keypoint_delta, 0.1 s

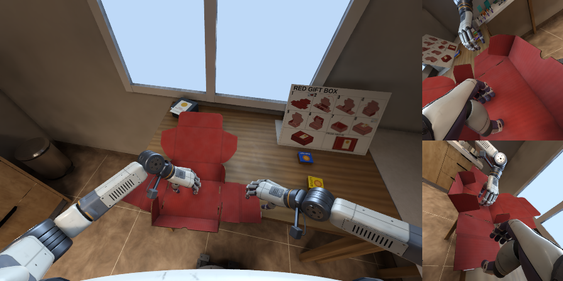R 171 656 252, -19 97 14, -81 -24 54, 52, tips 15 13 124, 21 80 126, 4 80 125, -13 80 122, -27 83 109. L -105 690 307, -5 100 0, -100 -5 -1, 52, tips 15 -14 124, 21 -82 125, 4 -79 125, -12 -80 121, -27 -82 109. Base. Head 0 50. Camera 709, 0 76 65, 100 0 0

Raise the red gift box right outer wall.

R505499472495500502499501493t500500500i500500500m500500500r500500500l500500500 L500509501490497500499501501t499500500i499500501m500500500r500500500l500500500 B500500500
